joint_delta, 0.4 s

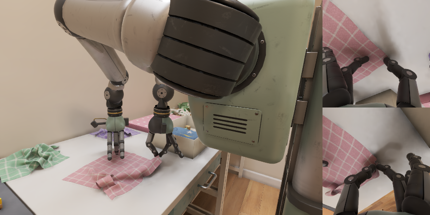R joints 109 17 -114 136 -66 -1 -20, 331 -71 50, 3 -1 -100, -70 -71 -1, 0, tips 0 -9 145, 23 77 145, 0 7 147, -23 84 143. L joints 108 -3 -128 84 -51 24 -45, 525 -40 22, -4 -3 -100, 71 -70 -1, 33, tips 0 26 145, 23 -100 131, 0 -25 146, -23 -103 129. Torso joints 648. Base. Camera -17 461 352, 54 -82 -19, -83 -55 5

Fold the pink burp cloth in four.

Rt500516493i500500500m500475486r500505496 L496499499498501497500500t500500500i500497498m500500500r500500500 B500500500
